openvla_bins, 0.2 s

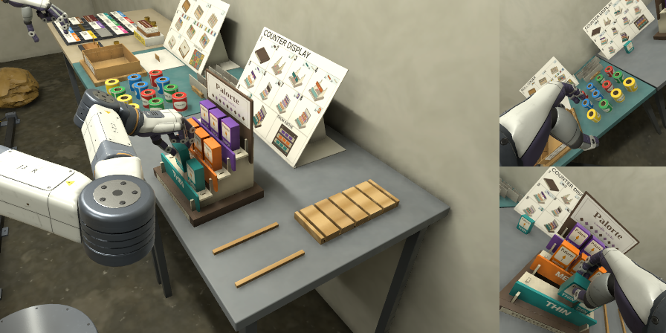R -168 -48 940, 29 64 71, 79 -58 20, 20, tips 16 28 124, 24 63 125, 7 63 125, -10 43 56, -22 42 51. L -621 -415 1225, 17 76 63, -92 35 -18, 76, tips 15 -1 125, 24 -92 125, 6 -92 125, -10 -40 66, -21 -39 59. Base. Camera 664, 0 -81 -59

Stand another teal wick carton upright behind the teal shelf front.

130 133 133 126 125 128 14 128 128 128 128 128 128 128 128 128 128 128 128 128 128 128 128 128 128 128 128 128 202 128 128 128 128 128 128 128 128 128 128 128 128 128 128 128 128 128 128
